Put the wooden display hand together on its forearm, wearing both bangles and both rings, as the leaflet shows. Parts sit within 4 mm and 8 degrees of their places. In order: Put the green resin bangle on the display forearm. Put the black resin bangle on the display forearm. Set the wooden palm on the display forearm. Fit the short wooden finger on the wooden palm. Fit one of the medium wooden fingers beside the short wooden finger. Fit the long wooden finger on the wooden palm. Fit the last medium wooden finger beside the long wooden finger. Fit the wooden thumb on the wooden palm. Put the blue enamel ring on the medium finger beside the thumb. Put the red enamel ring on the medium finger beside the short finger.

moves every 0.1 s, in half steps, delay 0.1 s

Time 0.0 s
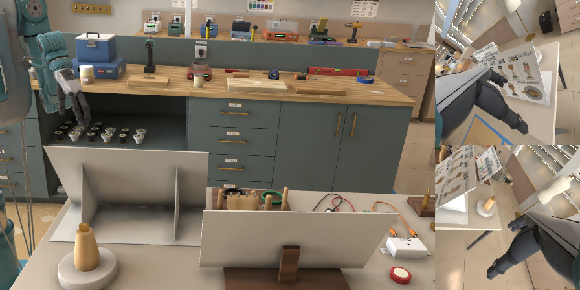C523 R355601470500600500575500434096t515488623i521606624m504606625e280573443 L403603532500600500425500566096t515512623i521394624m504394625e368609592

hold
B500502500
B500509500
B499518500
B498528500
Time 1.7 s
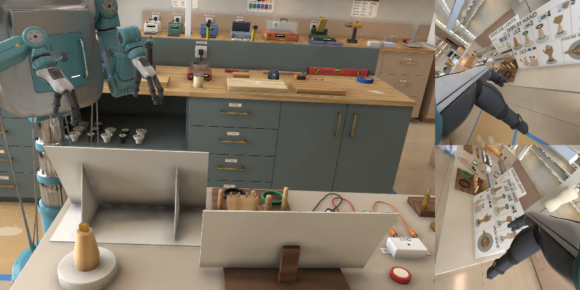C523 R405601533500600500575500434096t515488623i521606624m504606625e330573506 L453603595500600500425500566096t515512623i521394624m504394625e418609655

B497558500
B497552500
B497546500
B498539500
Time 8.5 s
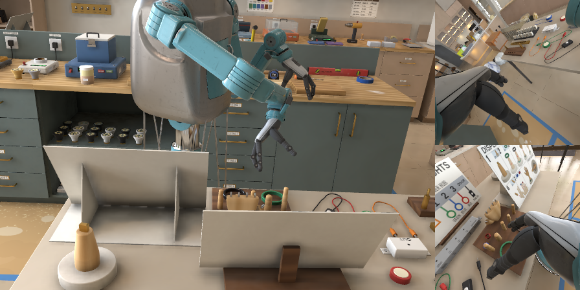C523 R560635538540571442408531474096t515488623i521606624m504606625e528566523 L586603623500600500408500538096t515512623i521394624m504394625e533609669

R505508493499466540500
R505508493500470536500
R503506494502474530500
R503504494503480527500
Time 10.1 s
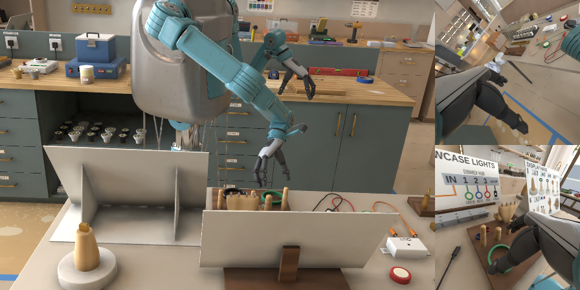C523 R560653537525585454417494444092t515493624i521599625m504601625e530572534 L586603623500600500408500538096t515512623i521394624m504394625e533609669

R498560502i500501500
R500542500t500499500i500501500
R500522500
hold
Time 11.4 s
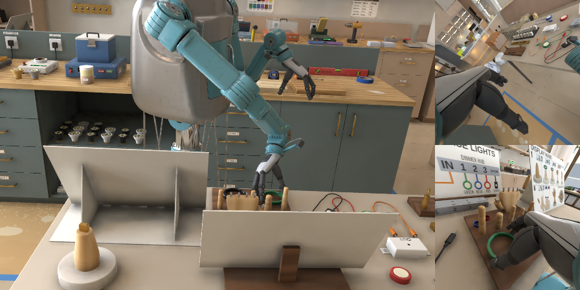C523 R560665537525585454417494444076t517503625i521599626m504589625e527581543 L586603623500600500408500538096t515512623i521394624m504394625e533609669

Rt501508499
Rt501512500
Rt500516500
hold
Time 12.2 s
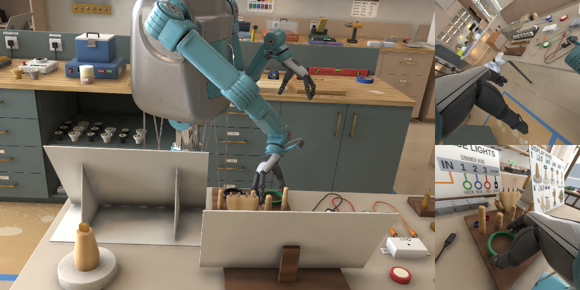C523 R560665537525585454417494444073t519507624i521599626m503590625e528580542 L586603623500600500408500538096t515512623i521394624m504394625e533609669

R497442494500510500500e515462461
R489418489500516500500
R481402476500520502500
R474400465500522502500e501436424
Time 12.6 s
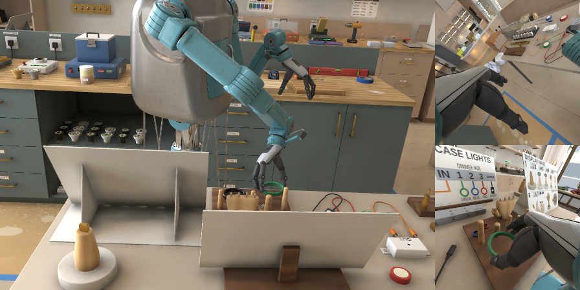C523 R558651535521585452413494451073t519507624i521599626m503590625e530571531 L586603623500600500408500538096t515512623i521394624m504394625e533609669

R468406450500522500500e501418424
R465414435500522500500e498406429
R463424423500522502500e484410430
R462434415500522502500e468430430
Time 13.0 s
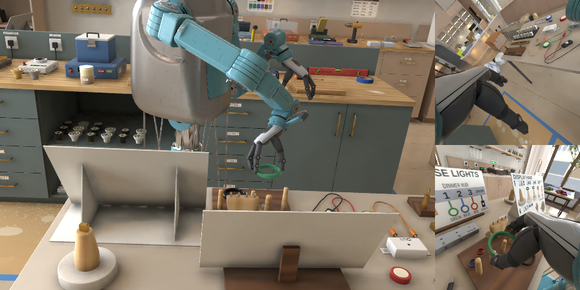C523 R552632524514585450407495464073t519507624i521599626m503590625e528553515 L586603623500600500408500538096t515512623i521394624m504394625e533609669

R465442407500522502500
R465450401500522502500
R466458399500522502500
R464464399500520502500
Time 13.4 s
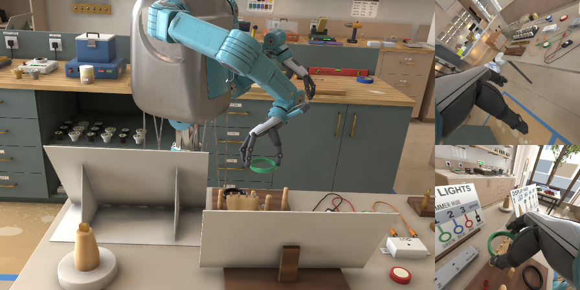C523 R544621504506586449402494479073t519507624i521599626m503590625e517544501 L586603623500600500408500538096t515512623i521394624m504394625e533609669

R460470399500520500500
R454476400498520500500
R445480403498520500500e438480462
R439484406498520502500e436482466
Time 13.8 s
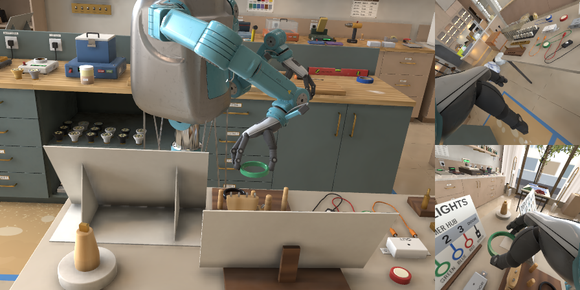C523 R536615486499586448400494492073t519507624i521599626m503590625e507540494 L586603623500600500408500538096t515512623i521394624m504394625e533609669

R430490413500520500500e435486470
R423494420500520500500e431492474
R414496427500520500500e420502474
R407502437498520502500e422508479
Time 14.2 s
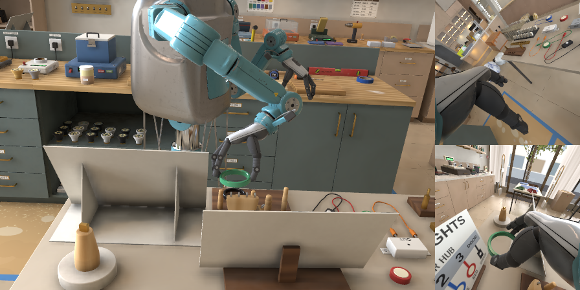C523 R519613465491586449401494509073t519507624i521599626m503590625e489537486 L586603623500600500408500538096t515512623i521394624m504394625e533609669

R402504444498520502500e421502485 Le500500500
R401504452500518500500
R396508459500520500500
R391512465500520500500
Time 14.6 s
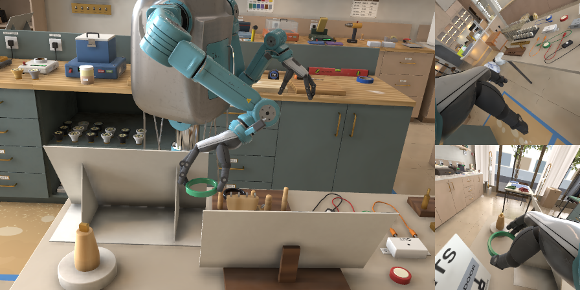C523 R498614454483586451403494522073t519507624i521599626m503590625e472538483 L586603623500600500408500538096t515512623i521394624m504394625e533609669

R391512469498520500500
R392514475500518500500
R392516479500518500500
R391516483500520502500
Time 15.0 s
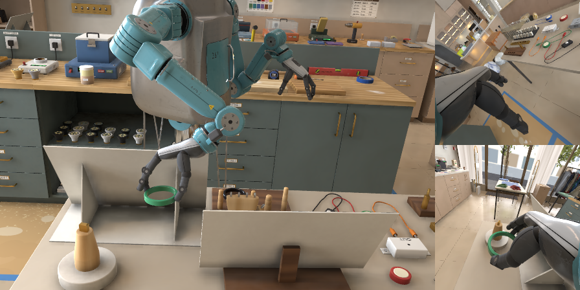C523 R475617448477586454407494536073t519507624i521599626m503590625e456539484 L586603623500600500408500538096t515512623i521394624m504394625e533609669

R391520485500518502500
R391522489500518500500
R394528491498514500500
R400534494498508500500
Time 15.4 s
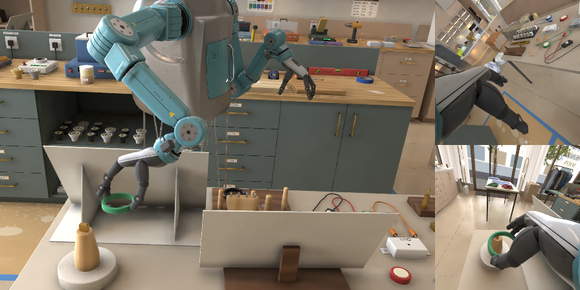C523 R455620445471586457412494547073t519507624i521599626m503590625e446540486 L586603623500600500408500538096t515512623i521394624m504394625e533609669

R420536496
R446534498
R474526499
R492512501
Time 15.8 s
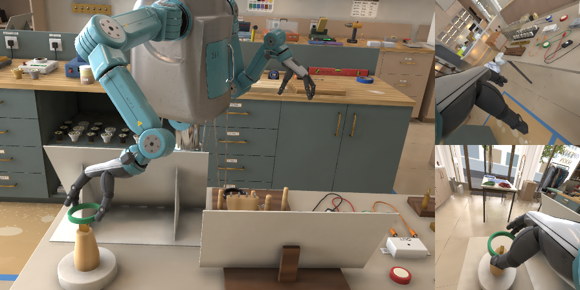C523 R437628444470585458414494550073t519507624i521599626m503590625e441540488 L586603623500600500408500538096t515512623i521394624m504394625e533609669

hold
hold
hold
R502520500502502502500
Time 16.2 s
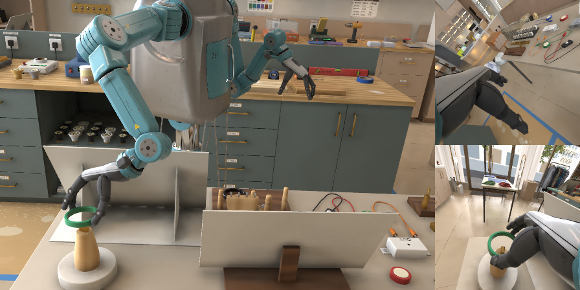C523 R436629444470585457414494550073t519507624i521599626m503590625e441540488 L586603623500600500408500538096t515512623i521394624m504394625e533609669

R502542500505502505500
R504568500505500505500e571536482
R504584500e568552490
R502588504502500500500e559564499
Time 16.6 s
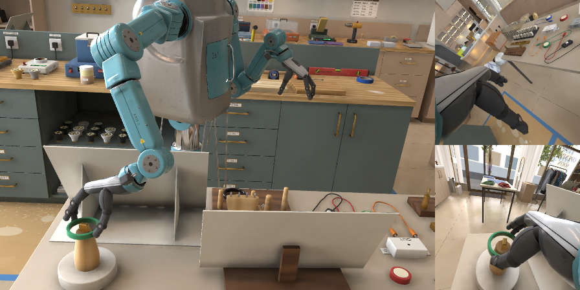C523 R437642444467585460414490550073t519507624i521599626m503590625e454547485 L586603623500600500408500538096t515512623i521394624m504394625e533609669

R500578502e548564506
R500566502
R500556500
R500542500
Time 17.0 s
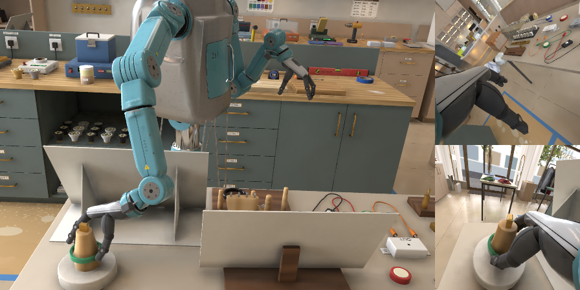C523 R437657445467586461414490550073t519507624i521599626m503590625e463560487 L586603623500600500408500538096t515512623i521394624m504394625e533609669

R500530500
R500516500
hold
hold
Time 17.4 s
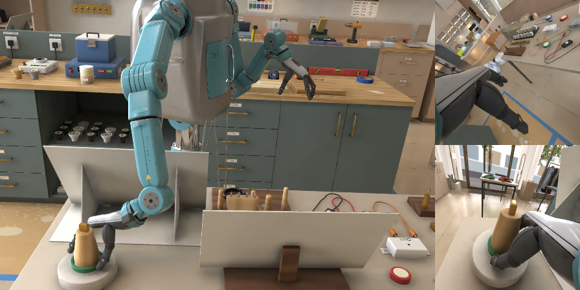C523 R437661445467586460414490550073t519507624i521599626m503590625e465564489 L586603623500600500408500538096t515512623i521394624m504394625e533609669

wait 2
Rt499506500m500495500
R500498500t501500500m500499500
Rt500499500i500501500m500501500
R500498500t500498500i500502500m500501500
R500496500t500498500i500503500m500502500
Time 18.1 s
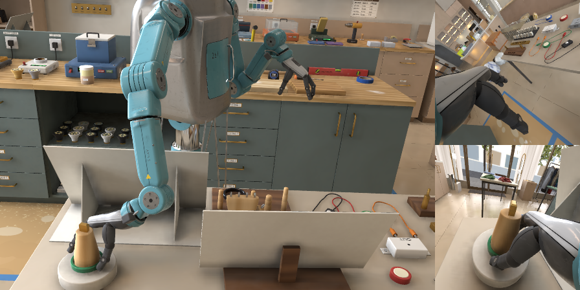C523 R437661445467586460414490550076t519505624i521600626m503592625e465564489 L586603623500600500408500538096t515512623i521394624m504394625e533609669

R500492500t500497500i500503499m500503500
R500478500t498489500i500503499m501508500
R502458500500496500500t497489500
R507430505500492500500t497493500i500504499
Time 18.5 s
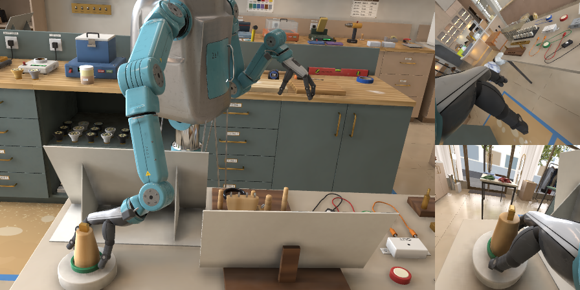C523 R437656445468586460414490549091t518495624i521604625m503599625e462559487 L586603623500600500408500538096t515512623i521394624m504394625e533609669

R519410512500490500500
R538406519500488500500i500501500
R558412523500486500500i500499500
R576424521500484500500i500497501
